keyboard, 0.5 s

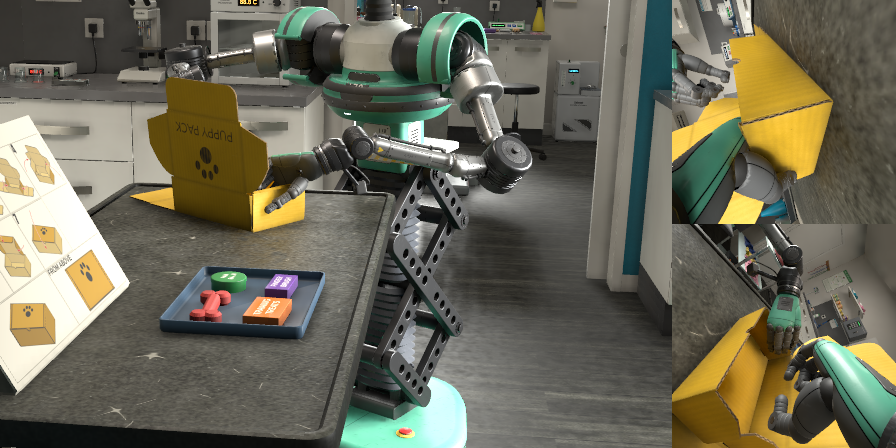R -239 380 2001, -8 86 -51, 79 -26 -56, 11, tips 17 28 105, 18 63 106, 6 44 73, -10 40 65, -21 39 59. L -130 441 1864, -53 54 -65, 77 -1 -64, 3, tips 15 -34 124, 21 -52 125, 4 -52 125, -12 -52 122, -28 -49 109. Base. Camera 484, 0 25 97, 100 -2 0

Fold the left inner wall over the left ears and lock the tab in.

R> a43 f1 s6 k7 e4 j18 z4 thumb 0 -1 1 index -1 3 1 middle 0 0 1 little 0 0 1 L> x3
